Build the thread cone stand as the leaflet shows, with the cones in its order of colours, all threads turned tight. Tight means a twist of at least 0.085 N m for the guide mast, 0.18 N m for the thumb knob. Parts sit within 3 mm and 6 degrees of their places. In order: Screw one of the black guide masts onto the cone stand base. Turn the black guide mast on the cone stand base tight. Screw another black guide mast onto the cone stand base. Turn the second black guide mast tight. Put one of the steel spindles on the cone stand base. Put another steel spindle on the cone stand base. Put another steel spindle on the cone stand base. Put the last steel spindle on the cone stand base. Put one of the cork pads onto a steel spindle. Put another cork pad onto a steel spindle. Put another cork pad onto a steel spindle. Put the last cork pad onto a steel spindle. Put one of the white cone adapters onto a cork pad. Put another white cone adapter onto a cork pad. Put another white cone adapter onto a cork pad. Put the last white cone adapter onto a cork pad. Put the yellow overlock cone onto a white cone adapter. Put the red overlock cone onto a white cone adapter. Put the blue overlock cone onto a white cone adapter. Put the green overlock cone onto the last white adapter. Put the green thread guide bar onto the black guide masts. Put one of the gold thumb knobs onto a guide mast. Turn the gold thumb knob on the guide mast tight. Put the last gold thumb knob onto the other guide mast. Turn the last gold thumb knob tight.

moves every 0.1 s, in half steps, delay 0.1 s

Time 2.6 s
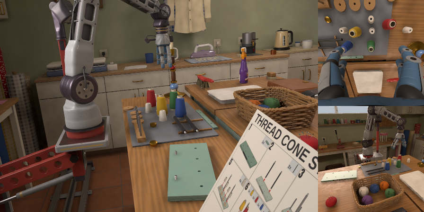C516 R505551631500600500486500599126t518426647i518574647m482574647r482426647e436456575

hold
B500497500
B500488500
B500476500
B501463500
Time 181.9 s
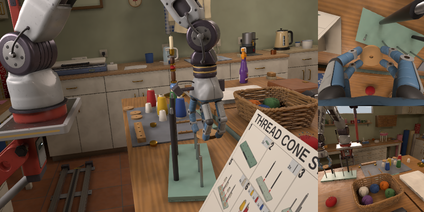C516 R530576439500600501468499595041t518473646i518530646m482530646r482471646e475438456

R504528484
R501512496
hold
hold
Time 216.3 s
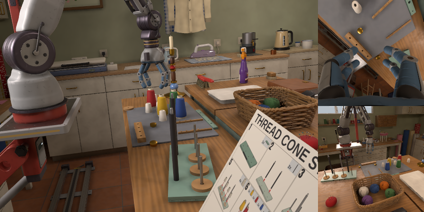C516 R489564560500600499588499452060t519462647i518538646m482538646r482462646e448426521

R449544618
R449544618
R451544617500498502500
R451544617
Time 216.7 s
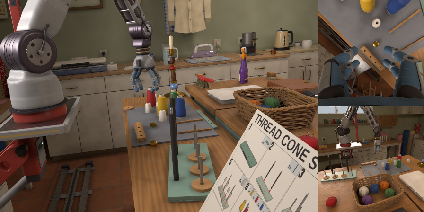C516 R480572581500600499588499453060t519462647i518538646m482538646r482462646e446435538

R449544618
R449544618502498500500
R449544618
R449544618502498500500
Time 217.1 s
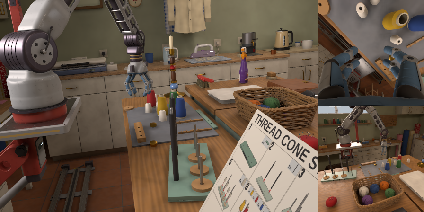C516 R470581605500600499589500454060t519462647i518538646m482538646r482462646e441447553

R449544618502498500500
R451544615
R451542615502498501500
R452544613502498501500
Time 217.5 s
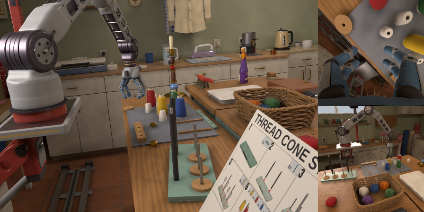C516 R459591631500600499590500456060t519462647i518538646m482538646r482462646e436463567

R456544604502498500500
R466542579
R478538551
R490526525
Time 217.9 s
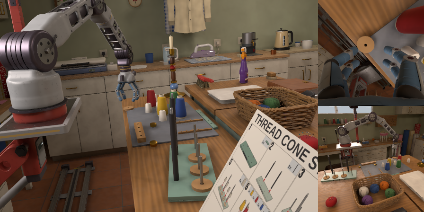C516 R452598647500600499590499456060t519462647i518538646m482538646r482462646e431479576

R496516509
hold
R500502500
hold
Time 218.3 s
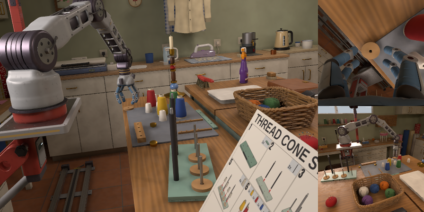C516 R451601649500600500590500456060t519462647i518538646m482538646r482462646e431481577

hold
hold
R500506500
R498516500
R498532499
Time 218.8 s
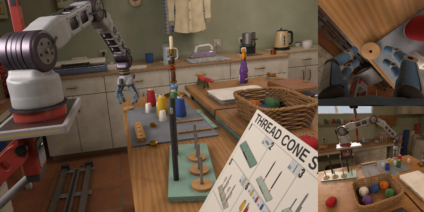C516 R451603649500600500590500456060t519462647i518538646m482538646r482462646e431482577

R498544499500498500500
R500538500
R500520500
R500506500
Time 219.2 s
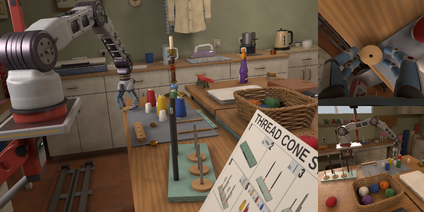C516 R451609649500600500590500457060t519462647i518538646m482538646r482462646e431487578

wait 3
Rt500503500i500497500m500497500r500503500
Rt500505500i500495500m500495500r500505500
hold
Rt500505500i500495500m500495500r500505500
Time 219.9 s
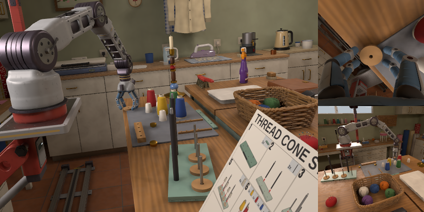C516 R451609649500600500590500457053t519466647i518535646m482535646r482465646e431487578

Rt500505500i500495500m500495500r500505500
Rt500505500i500495500m500495500r500505500
Rt500505500i500495500m500495500r500505500
Rt500501500i500499500m500499500r500501500
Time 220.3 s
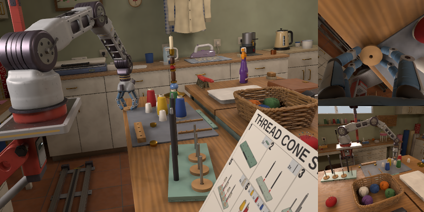C516 R451609649500600500590500457043t519471647i518530647m482530647r482470646e431487578

Rt500504499i500494499m500494499r500505499
Rt500507498i500489498m500489498r500510498
R500498500
R500494500
R500480500m500491498
R500458498
R502434493
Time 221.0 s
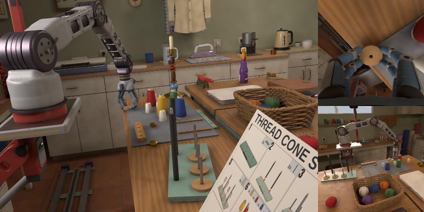C516 R451607649500600500590500457042t519472647i518529647m482529647r482471646e431484577

R508414484500498500500
R519412462500494500500
R531424436498488500500
R544444413498486500500
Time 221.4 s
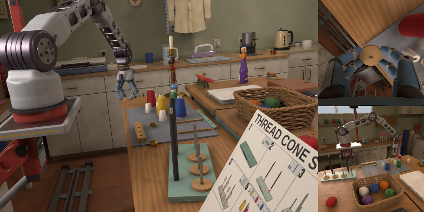C516 R453591644500600501592500460042t519472647i518529647m482529647r482471646e432467571

R552458396498482500500
R558468385500480500500
R561472382500480500500
R561474380498480500500
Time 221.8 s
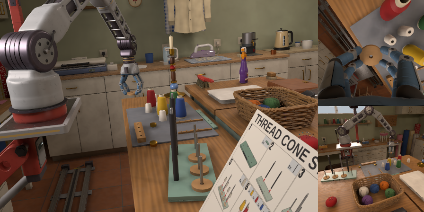C516 R464582623500600501596500472042t519472647i518529647m482529647r482471646e439452558

R561474380498480500500
R561474380498480500500
R561472380498480500500
R559472380498480499500
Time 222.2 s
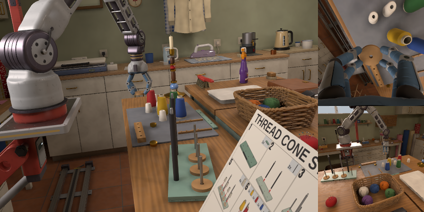C516 R476577599500600501599500485042t519472646i518529647m482529647r482471646e445440544

R559474380498480499500
R561474380500480500500
R561474380500480500500
R561472380498480500500
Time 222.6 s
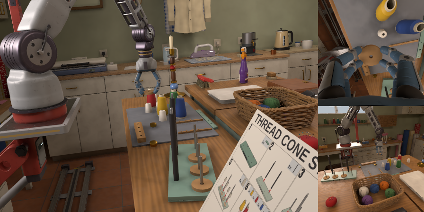C516 R488571574500600501600500499042t519472646i518529647m482529647r482471646e451432529

R561474380498480499500
R561474380498480499500
R559472380498480499500
R561472380498480500500
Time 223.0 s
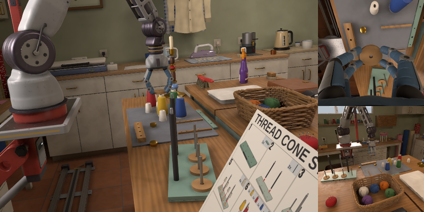C516 R500566550500600500599500514042t519472646i518529647m482529647r482471646e455427514

R561472380500480500500
R561474380498478500500
R559474380498478499500
R561476382498480499500
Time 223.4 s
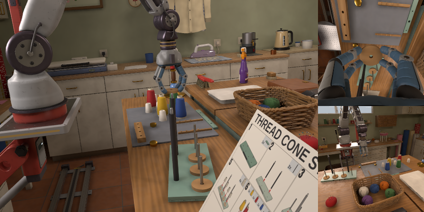C516 R514560523500600500595500530042t519472646i518529647m482529647r482471646e458424500

R557478383498482500500
R555486389498482500500
R549500399498482500500
R543522417500486498500
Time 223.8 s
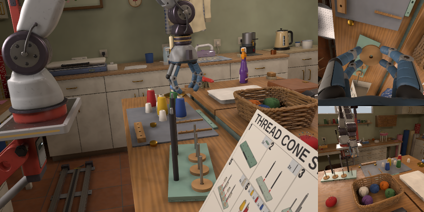C516 R524557503500600500592500540042t519472646i518529647m482529647r482471646e462425489

R533548436500488498500
R522568455
R514584472498496500500
R509580485
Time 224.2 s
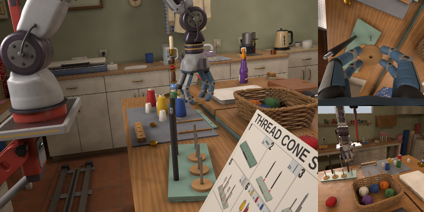C516 R530569490500600500588500547042t519472646i518529647m482529647r482471646e472432485

R504568493500498500500
R501544498
R500524500
R499508502
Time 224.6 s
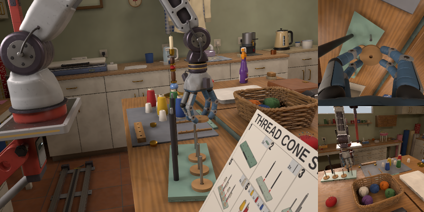C516 R530579489500600500588500548042t519472646i518529647m482529647r482471646e478438485

R500502500
hold
hold
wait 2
R498500507
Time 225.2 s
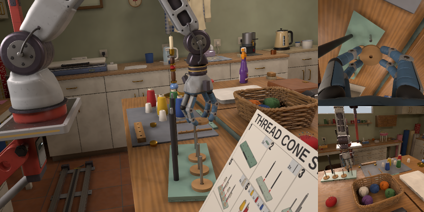C516 R530580490500600500588500548042t519472646i518529647m482529647r482471646e478438485

R493502512
R486504526
R482506533
R484510533
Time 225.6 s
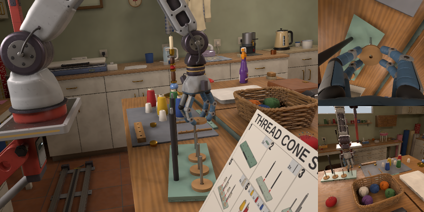C516 R528580494500600500588500548042t519472646i518529647m482529647r482471646e478438488

R489514521
R494516510
R497520503
R498538499
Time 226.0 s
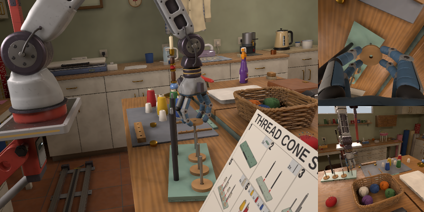C516 R526584497500600500588500548042t519472646i518529647m482529647r482471646e479439490

R500556498
R500574500
R500582500
R498578500
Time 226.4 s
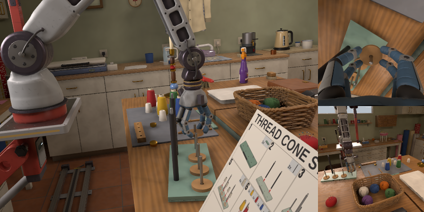C516 R526599497500600500588500548042t519472646i518529647m482529647r482471646e487449491

R498562500
R500538500
R502520500
R500506500
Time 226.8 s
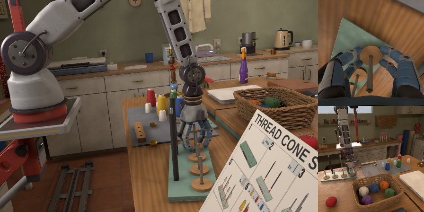C516 R526606497500600500588500548042t519472646i518529647m482529647r482471646e492455491

hold
R500500500
hold
hold
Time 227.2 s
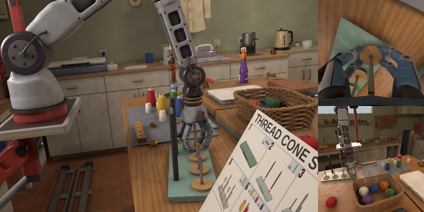C516 R526607497500600500588500548042t519472646i518529647m482529647r482471646e492456491

R500502500t500503499i500495499m500495499r500505499
Rt499500500i500499500m500499500r500501500
Rt500499500i500501500m500501500r500499500
hold
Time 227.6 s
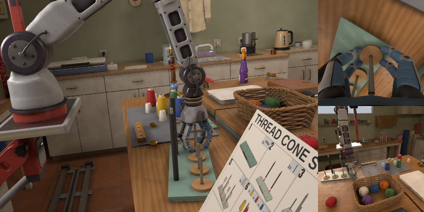C516 R526607497500600500588500548045t519470647i518531647m482530647r482469646e492456491

Rt500499500i500501500m500501500r500499500
Rt500499500i500501500m500501500r500499500
R500498500t500495500i500505500m500505500r500494500
R500490500t500492500i500509500m500509500r500490500
R500466500t500494500i500507500r500492500
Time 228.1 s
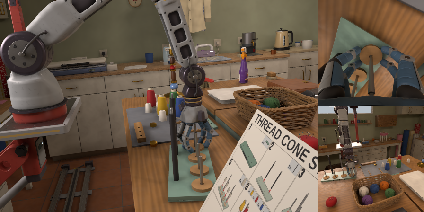C516 R526606497500600500588500548054t519465647i518535647m482535647r482464646e492455491

R500438500i500503500m500504500r500497500
R500406500
R500382500m500499500r500501500
R498366500
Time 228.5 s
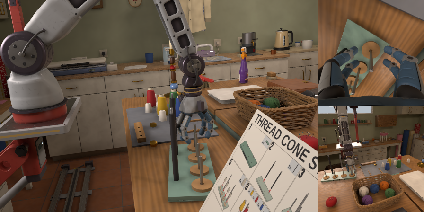C516 R526592497500600500588500548060t519462647i518538647m482539647r482461646e482443490

R498364500
R497370505500496500500
R497378513500492500500
R492394527498484500500
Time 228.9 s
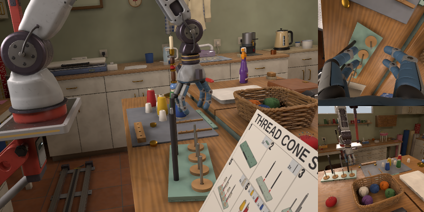C516 R526565497501600500587499549060t519462647i518538647m482538647r482461646e465427488

R487414540499474502500
R483444562500462502500
R479468580500452500500
R473494599500440500500
